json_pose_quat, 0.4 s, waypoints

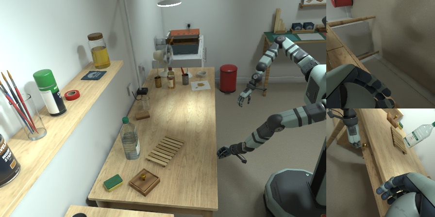R 451 -227 893, 0 0 -100, 82 57 0, 52, tips 12 7 105, 18 72 106, 3 72 105, -11 73 102. L 622 103 684, 73 17 -66, -5 98 21, 3, tips 13 -31 104, 18 -47 105, 4 -47 105, -11 -49 103. Base. Camera 671 1285 1858, 21 -81 -54, -98 -18 -10
{"right": {"position": [0.451, -0.227, 0.893], "rotation": [0.001, 0.462, 0.887, 0.001], "gripper": 0.052, "thumb": [0.012, 0.007, 0.105], "index": [0.018, 0.072, 0.106], "middle": [0.003, 0.072, 0.105], "ring": [-0.011, 0.073, 0.102]}, "left": {"position": [0.622, 0.103, 0.684], "rotation": [0.401, 0.021, 0.910, 0.105], "gripper": 0.003, "thumb": [0.013, -0.031, 0.104], "index": [0.018, -0.047, 0.105], "middle": [0.004, -0.047, 0.105], "ring": [-0.011, -0.049, 0.103]}, "base": [0.000, 0.000, 0.000]}

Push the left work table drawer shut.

{"right": {"position": [0.451, -0.226, 0.893], "thumb": [0.012, 0.006, 0.105]}, "left": {"position": [0.630, 0.103, 0.684], "index": [0.018, -0.048, 0.105], "ring": [-0.011, -0.048, 0.102]}, "base": [0.001, 0.000, 0.000]}
